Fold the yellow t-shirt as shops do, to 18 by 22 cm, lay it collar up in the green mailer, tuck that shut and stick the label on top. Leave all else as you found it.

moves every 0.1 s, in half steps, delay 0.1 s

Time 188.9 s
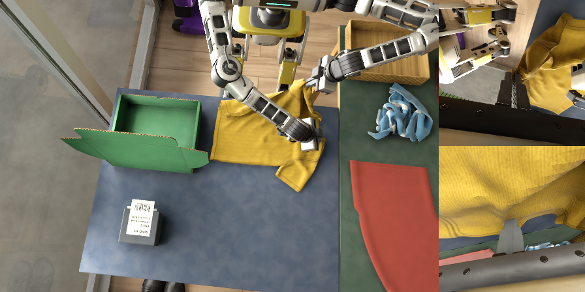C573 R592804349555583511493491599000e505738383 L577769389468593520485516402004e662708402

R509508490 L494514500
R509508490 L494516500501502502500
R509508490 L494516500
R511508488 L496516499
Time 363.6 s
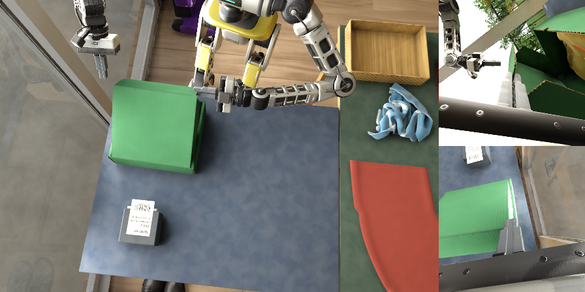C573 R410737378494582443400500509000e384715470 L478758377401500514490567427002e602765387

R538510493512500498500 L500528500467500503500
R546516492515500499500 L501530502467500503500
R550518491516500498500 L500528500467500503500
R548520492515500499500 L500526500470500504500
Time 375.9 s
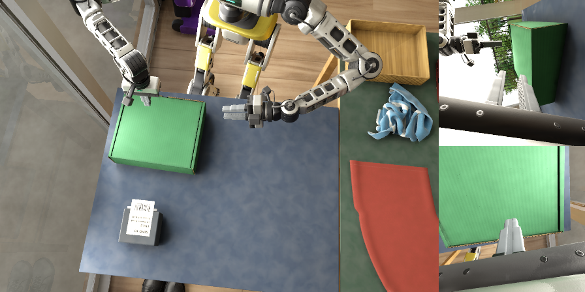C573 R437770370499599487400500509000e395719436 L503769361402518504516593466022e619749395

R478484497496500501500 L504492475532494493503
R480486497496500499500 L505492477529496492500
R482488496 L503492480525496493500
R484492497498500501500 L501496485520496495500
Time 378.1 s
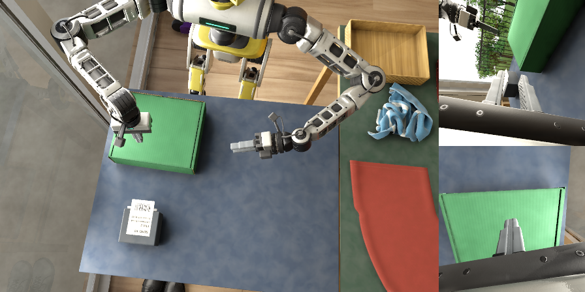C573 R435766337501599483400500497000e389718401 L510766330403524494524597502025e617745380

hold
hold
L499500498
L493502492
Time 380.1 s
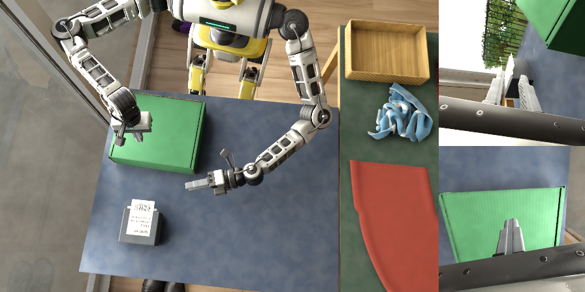C573 R435766337501599483400500497000e389718402 L472779299403519484518598503025e579764358

L441520465499494504500
L441518470499494504500
L438518473499494503500
L435514478
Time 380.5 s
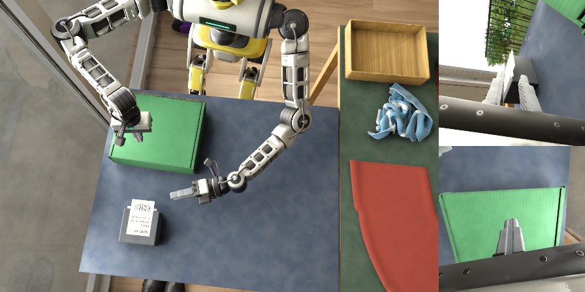C573 R435766337501599483400500497000e389718402 L459783292403516480515599503025e563767355

L434512481500498500497
L440510485
L447508487
L461506490
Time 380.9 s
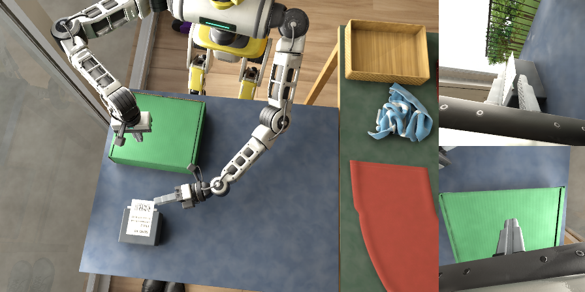C573 R434766337501599483400500497000e389718402 L446786288403515479515599503022e546765354

L473504495
L486502496
hold
hold
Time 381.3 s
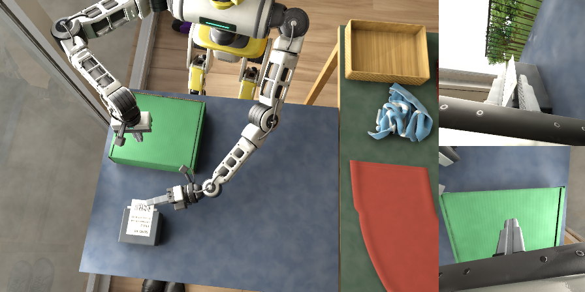C573 R435766337501599483400500497000e389718402 L441786287404515479515599503022e537762355

hold
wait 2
L503502501
hold
hold
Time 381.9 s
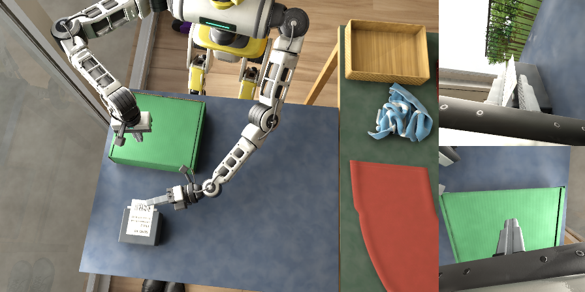C573 R435766337501599483400500497000e389718402 L441786287404516479515599503022e537762355

hold
L498498501500500500478
hold
hold
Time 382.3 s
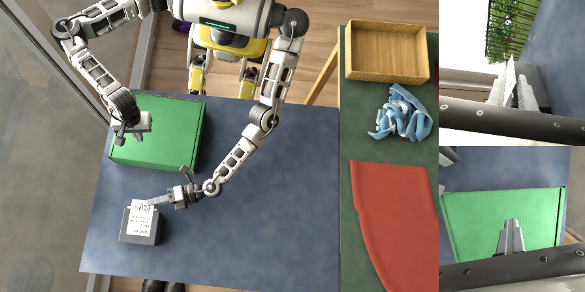C573 R435766337501599483400500497000e389718402 L441787287404516479515599503005e537762355

L500500500
hold
hold
L500498500
L500494500
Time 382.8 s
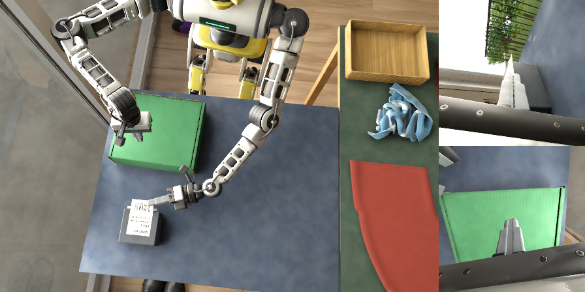C573 R434766337501599483400500497000e389718402 L441786287404516479515599503000e537762355

L500490500
L501486502
L501486502
L501486502
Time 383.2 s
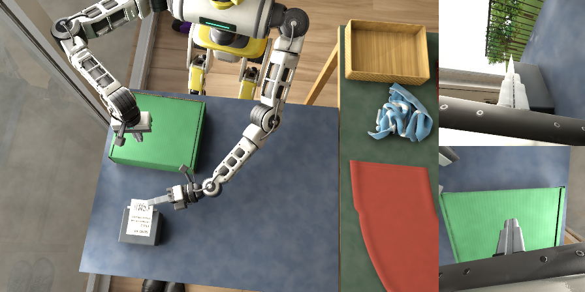C573 R434766337501599483400500497000e389718402 L441785287404516479515599503000e538762354

L500490500
L500492500
hold
hold
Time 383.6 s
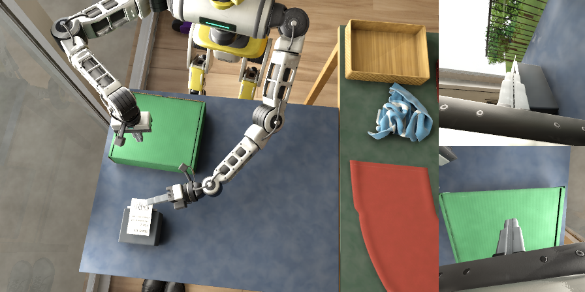C573 R434766337501599483400500497000e389718402 L441782287404516478515599503000e540762354

hold
L504488501501500502500
L510478505
L518468509499500504500
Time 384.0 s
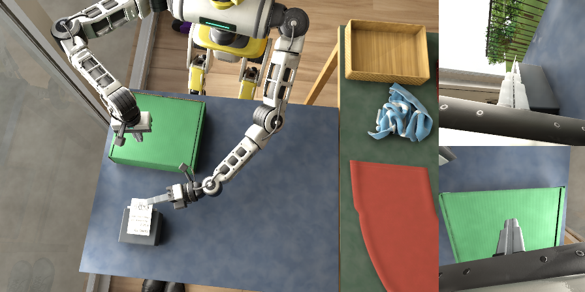C573 R434766337501599483400500497000e389718402 L441781288403515479515599503000e541762353

L522462515498500507500
L531464521498500507500
L538468529498500507500
L545472537498502507500
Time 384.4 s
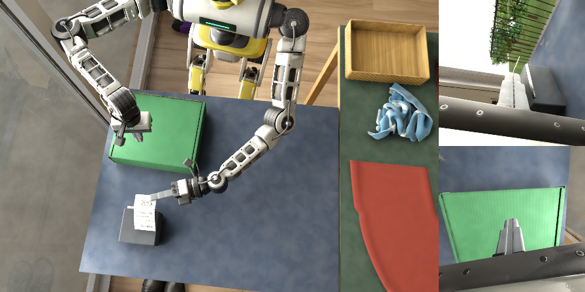C573 R434766337501599483400500497000e389718402 L446774291403511478511599503000e551763353

L549476544
L549482549499502504500
L546488552499502504500
L536492553499502504500
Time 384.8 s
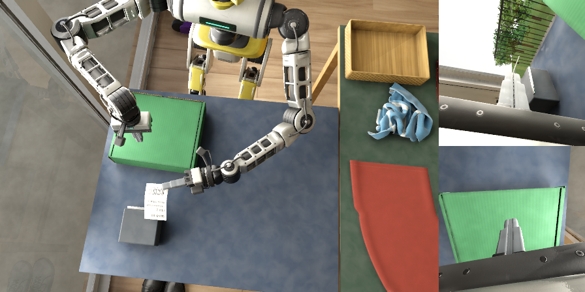C573 R435766337501599483400500497000e389718402 L457769301403507479507600502000e571765356

L526494557499504504500
L519498559499504504500
L517500562
L516502564499502503500
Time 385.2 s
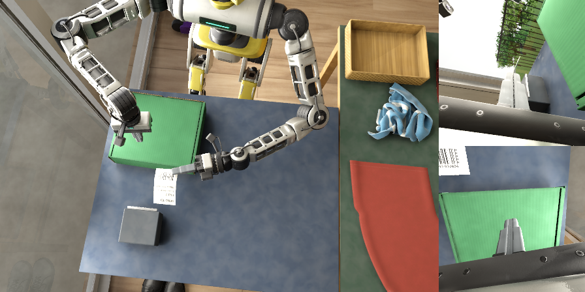C573 R434766337501599483400500497000e389718402 L462768311402505480504600501000e579766359

L514500565499504503500
L511502568
L511500568499504503500
L509500569
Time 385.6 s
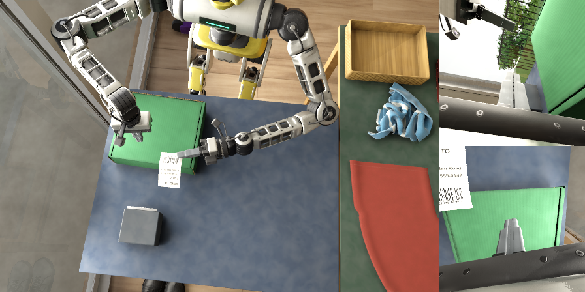C573 R434766337501599483400500497000e389718402 L466768327402503482503600501000e588765363

L509502567501502502500
L506502566
L506506566503502501500
L506508566503502503500
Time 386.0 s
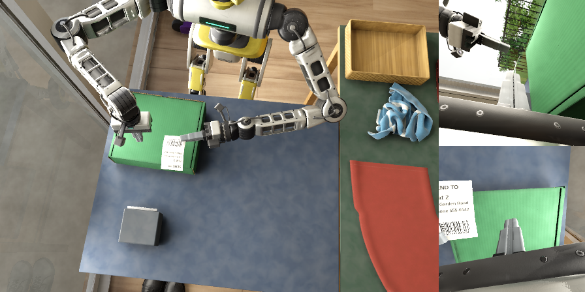C573 R435766337501599483400500497000e389718402 L468768340401502483502600501000e592762363

L506512566
L504512560503500501500
L503510552
L503508539
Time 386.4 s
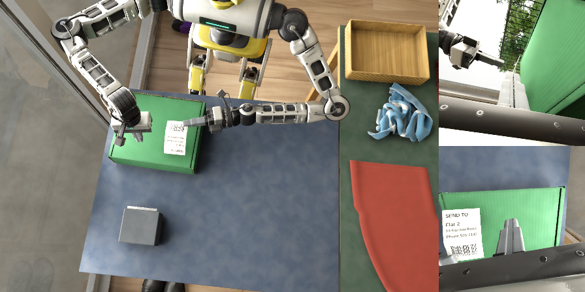C573 R435766337501599483400500497000e389718402 L469771353401501483501600503000e595762365

L503506527
L500504513
hold
hold
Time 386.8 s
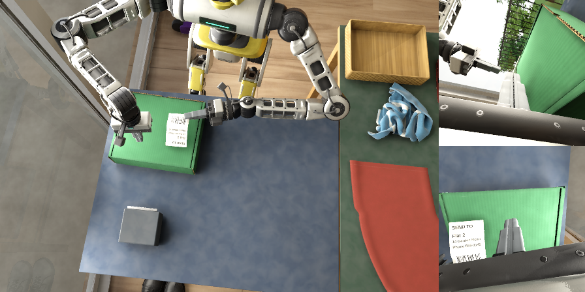C573 R435766337501599483400500497000e389718402 L470772359401501483501600503000e595763366

hold
R504500501500502500510 L498500501
R511502502502506499509 L499502503502500499500
R520504503504508501500 L497504503
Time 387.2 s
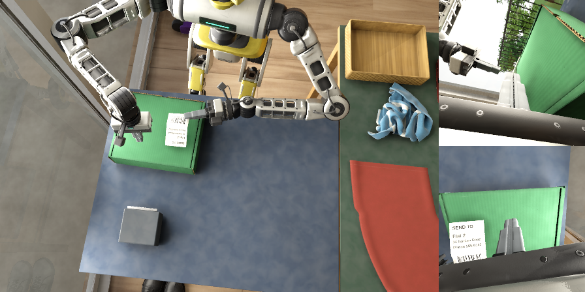C573 R435766337501599483400500497005e389718401 L469772359401501484500600503000e595763366

R525506504504510501506 L497506503
R529506503504514501500 L494508502503500501500
R533508503504516501506 L495510504e496504499
R535510505506516500500 L497510503e496502499
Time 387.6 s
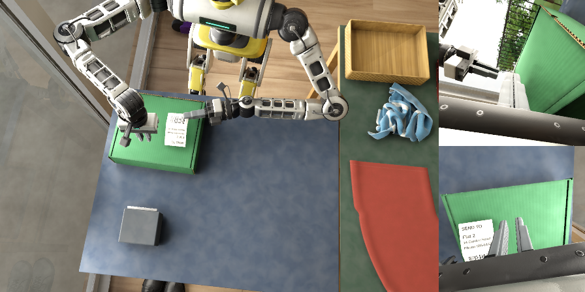C573 R440767337499599486400500505014e392718398 L468773360401501484501600505000e594764366

R535512505506514500505 L498510501502500499500e499504503
R535512505506508498500 L498508501e499508504
R536510506504504499505 L501508502
R534512507504500499500 L501510502
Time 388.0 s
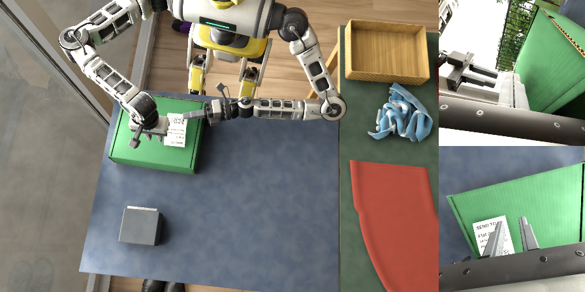C573 R447769338498600491401500515025e396718393 L468775360401501484500600506000e594765366

R535514505506500500505 L500510500
R533516503506500500500 L501508502
R531518504506500498500 L501510502
R527522503506500498500 L501510502
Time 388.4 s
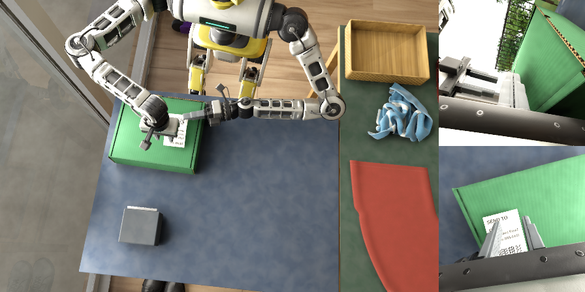C573 R455772339499600494401499515035e400719389 L468777361401501484500600506000e594767368

R522524503506500498504 L500512500502500499500
R518526502 L500510500
R513524502504500499500 L501510502
R509520501 L501508502502500499500
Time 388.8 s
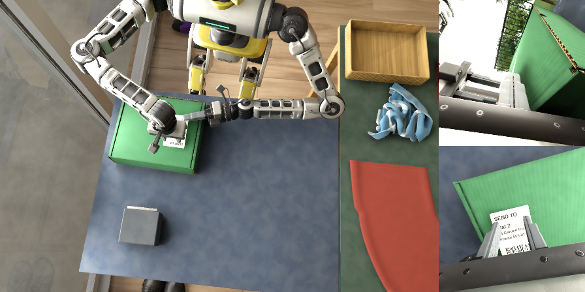C573 R460777340500600498401500515039e404722386 L468779361401502484501600507000e594769370

R506516500 L501506502
hold
L500500500
hold
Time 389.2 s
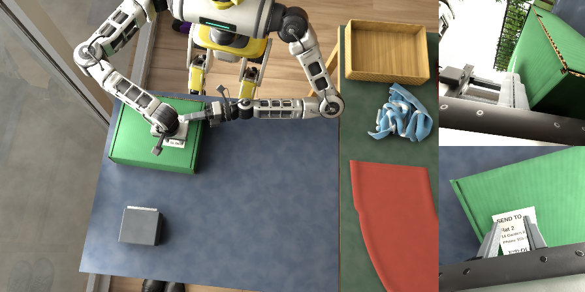C573 R461780340500600500401500515039e405724385 L468781361401502484501600507000e594769371

hold
R500502500
R499508498
R499518498
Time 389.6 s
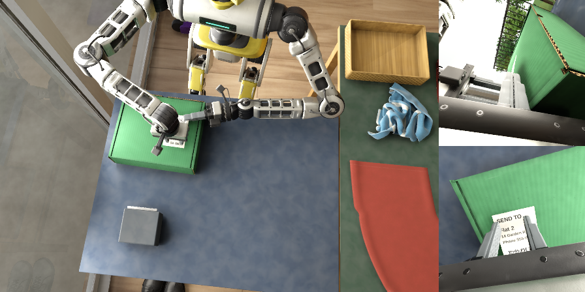C573 R461780340500600499401500515039e405724385 L468781361401502484501600507000e594769371

R499522498
R499522498
R500518500
R500516500
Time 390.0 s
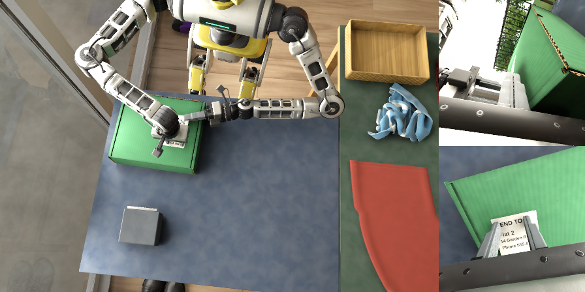C573 R461784340500600499401500515039e405726385 L468781361401502484501600507000e594769371

hold
R500512500
R500510500
R500508500502500499500
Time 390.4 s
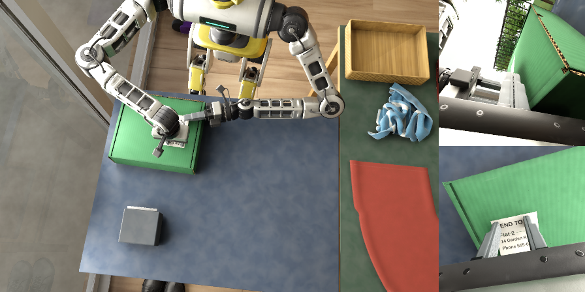C573 R461785340500600499401500515039e405726385 L468781361401502484501600507000e594769371

hold
R500506500
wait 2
L500498500500502500510
L500496500
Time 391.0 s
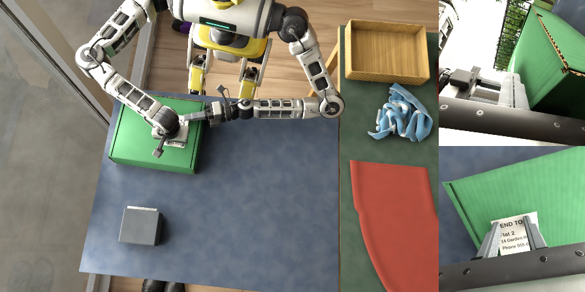C573 R461785340500600499401500515039e405727385 L468781361401502484501600507000e594769371

L500494500
L500496500
L508498504
L518498509
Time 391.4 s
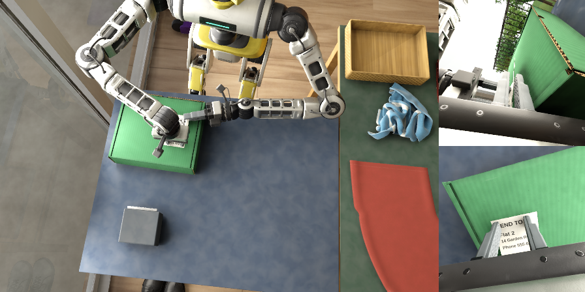C573 R461785340500600499401500515039e405727385 L468779361401502484501600507010e594768370

L530498513
L539498514
R500508500 L548496517e547494545
L558490514e554480545
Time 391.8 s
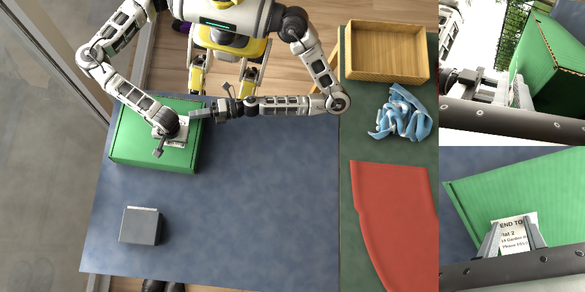C573 R461785340500600499401500515039e405727385 L474779364401502484501600507010e600768375

L562480502e556454527
L562474491
L555472487
L542478487
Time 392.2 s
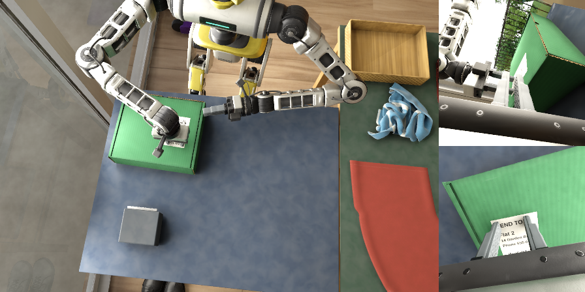C573 R461785340500600499401500515039e405727385 L487775365401503484502600507010e611758380

L525486491
L511494494
hold
R500506500
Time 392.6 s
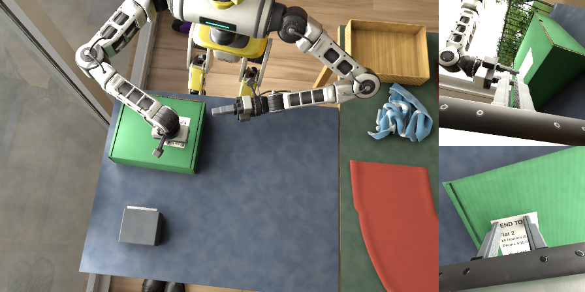C573 R461785340500600499401500515039e405727385 L493772363401502484501600507010e616749379

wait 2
R499500503502500499500
R500494506
R501488521
R504488537
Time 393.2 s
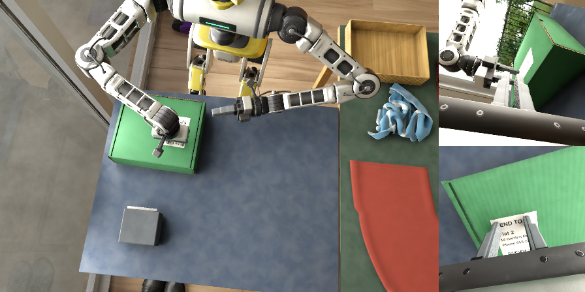C573 R461784340500600500401500515039e405726385 L493772363401502484501600507010e616749379

R507496544
R508504540
R504510528
R503510514
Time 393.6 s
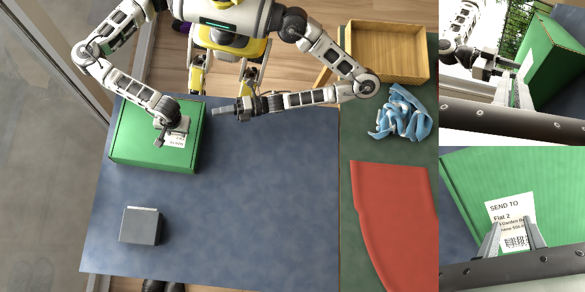C573 R462783348500600500401500515039e402726388 L493772363401502484501600507010e616749379

R501506504
hold
hold
R499502498
R499506498
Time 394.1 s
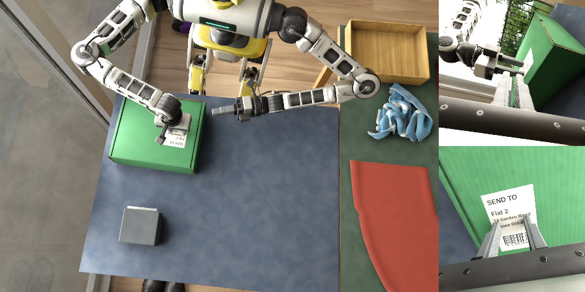C573 R462784350500600500401500515039e401727388 L493772363401502484501600507010e616749379

R500510500
R500512500
hold
hold
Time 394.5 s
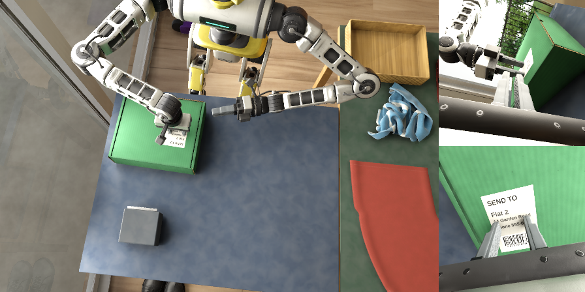C573 R462785350500600500401500515039e401727388 L493772363401502484501600507010e616749379

hold
R501510502 L500500500
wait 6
R501502502504498499500
R500496506
R503490522
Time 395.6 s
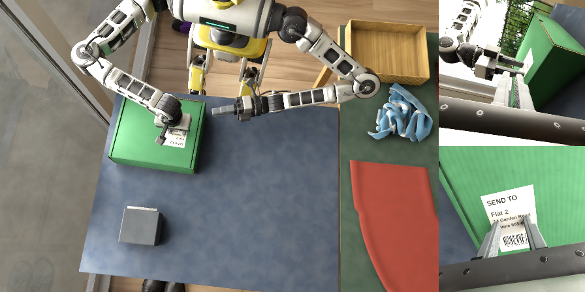C573 R462785350500600501401500515039e401727388 L493772363401502484501600507010e616749380

R505488539
R505496545
R506504542
R504508528
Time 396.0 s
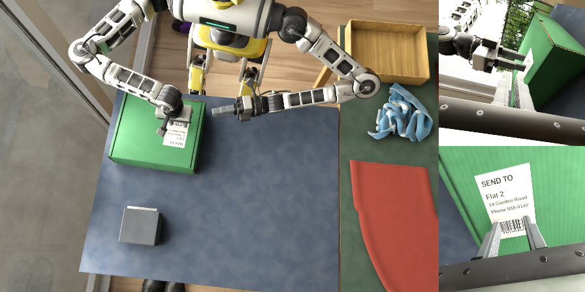C573 R463783358500600501401500514039e399727390 L493772363401502484501600507010e616749380

R503510514
R501508504
hold
hold
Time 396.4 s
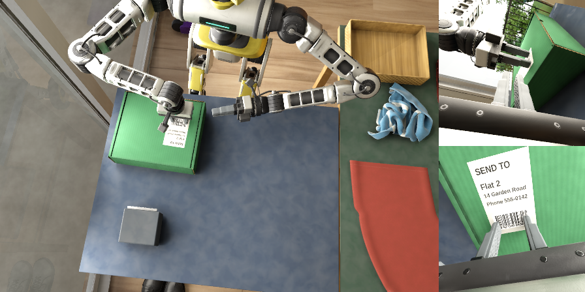C573 R464785360500600501401500514039e398728391 L493772363401502484501600507010e616749380

hold
R500504500
R500508500
R500510500
hold
hold
hold
hold
hold
R500508500
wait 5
R500504500
R499504498
R499504496
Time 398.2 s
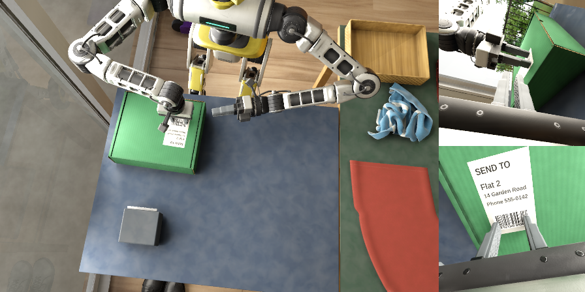C573 R464785360500600501401500514039e399728391 L493772363401502484501600507010e616749380

R499504492
R499504490
R498504488
R498504488
